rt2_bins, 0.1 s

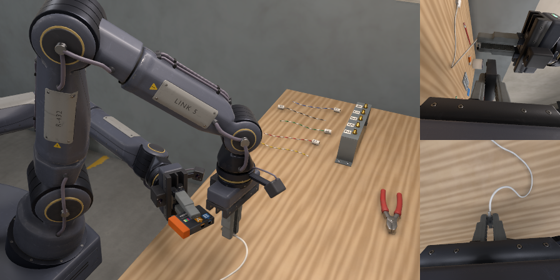R 182 -513 110, 1 0 -100, -98 18 -1, 10. L 157 -443 127, -59 -81 0, -1 0 100, 17. Camera -456 -742 689, 80 35 -49, 43 -90 5

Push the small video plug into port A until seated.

0 114 126 134 128 127 114 254 128 128 128 128 128 128 254
